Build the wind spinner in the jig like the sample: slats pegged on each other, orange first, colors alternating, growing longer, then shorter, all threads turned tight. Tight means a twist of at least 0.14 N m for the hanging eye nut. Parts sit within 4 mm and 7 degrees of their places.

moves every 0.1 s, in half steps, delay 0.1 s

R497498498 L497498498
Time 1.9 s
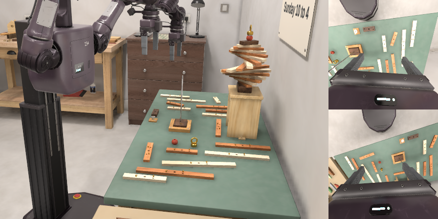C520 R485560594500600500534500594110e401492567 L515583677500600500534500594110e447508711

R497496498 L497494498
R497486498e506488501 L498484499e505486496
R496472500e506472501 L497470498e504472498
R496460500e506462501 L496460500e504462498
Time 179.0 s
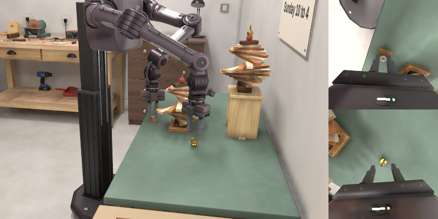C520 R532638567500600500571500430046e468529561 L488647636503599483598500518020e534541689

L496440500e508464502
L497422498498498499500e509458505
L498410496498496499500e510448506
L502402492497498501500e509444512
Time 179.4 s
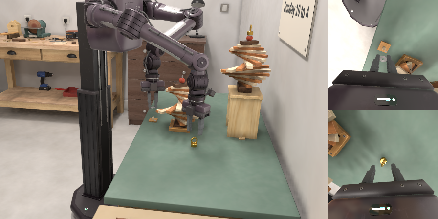C520 R532638567500600500571500430046e468529561 L487631635504598482598500519020e536531690

R500498504e512496507 L511402488e509442517
Re512494507 L524404486
L537408484
L547416483
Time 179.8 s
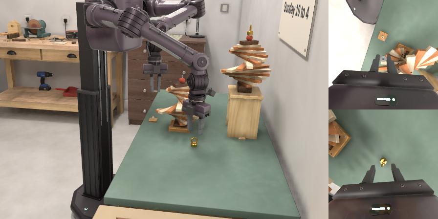C520 R532638567500600500571500430046e469528562 L491613632503598481598500519020e537521693

L554422478503498499500
L562428476e496436523
L566432474502498501500e493436524
L567438472e493458517
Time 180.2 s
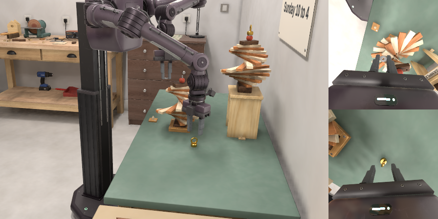C520 R532638567500600500571500430046e469528562 L504596627504598483598500520020e538509699

L563454467500500500500
L556472463501504498500
L540498470
L524514479498502499500
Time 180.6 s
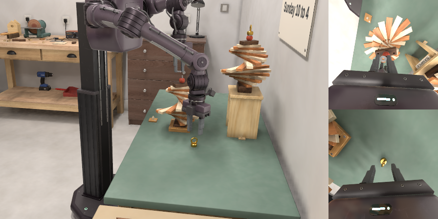C520 R532638567500600500571500430046e469528562 L519588618503599484598500519020e536503699

L510512490498502499500
hold
hold
hold
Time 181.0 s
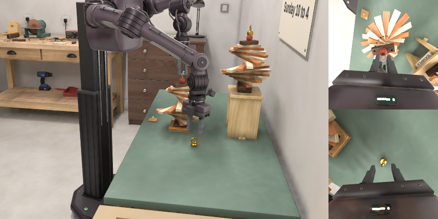C520 R532638567500600500571500430046e468528562 L520590617503599483598500518020e536504698

R497522501499504502500 L497502505
R497548501499508502500 L496504507
R497558501500508500500 L498506508
R499552502 L499506506
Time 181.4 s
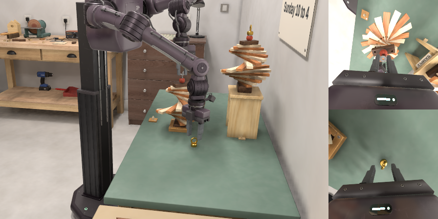C520 R532647567499600500568501427046e471534564 L520591617503599483598500518020e536504698

R499538502498502499500 L498508503
R498522503498502499460 L498508503
R498508503501500498460 L498508503
R499500502500500500460 L498510503500500500518
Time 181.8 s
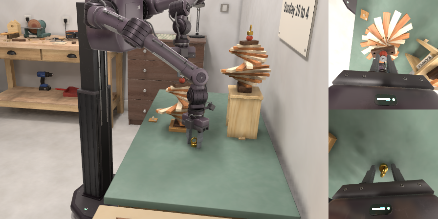C520 R532653567500600500567500426046e472537565 L520592617503599483598500518020e537505698

L498508503
L498506503
R498498503500500500465
hold
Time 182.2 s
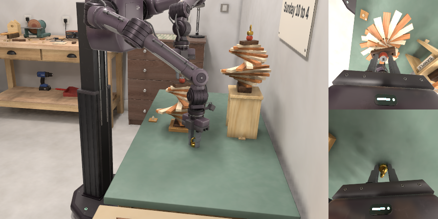C520 R532653567499600500567500426025e472538565 L520594617503599483598500518036e537506698

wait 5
R496498502
hold
hold
hold
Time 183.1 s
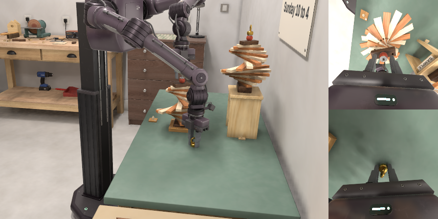C520 R532653567500600500567500426025e472538565 L520594617503599483598500518038e537506698

R496476502500498500500 L501482505
R493452505500494500500 L501468510
R487428511498482499500 L506472526e503482523
R476414521497470501500 L510486543500500500507
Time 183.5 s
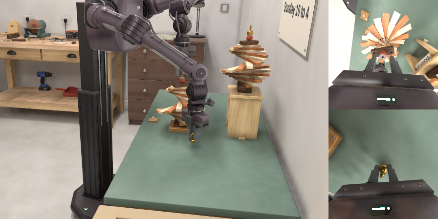C520 R531646567500600500570500429025e470534563 L520590619503599483598500518038e537505699

R471402530498458503500 L517504563
R467400537498448503500 L525520577
R469402545499444502500 L529528586
R473404551499444502500 L530532589e517516582
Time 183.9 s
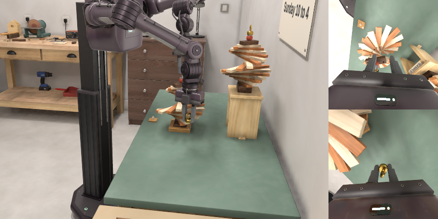C520 R524623575500600498592499461025e461517558 L526593635503599483598500518044e542506716

R478408561499444502500 L528532588e510512582
R482414571502444501500 L527530585e506514582
R487418578502442501500 L524526579e502520573
R492420581502440501500 L521524568e499516566
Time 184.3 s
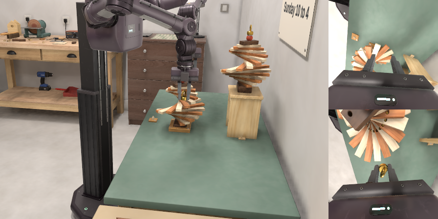C520 R520604590501600498600499504025e459506559 L532600653503599483598500518045e543509734

R496424583502438501500 L517520554e496512551
R499428582503436502500e523450536 L512514539e495508536
R501442582502434501500e528440548 L505506519
R502462577502438501500e530450548 L501500505
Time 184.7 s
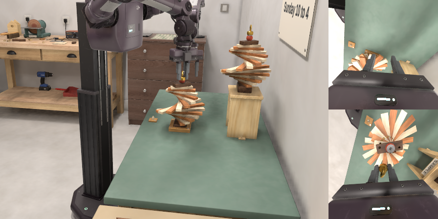C520 R520588608501600499586500551025e462494567 L534604662503599483598500518045e541511743

R500488560502452501500
R499510541502470501500
R498512520500486500500
hold
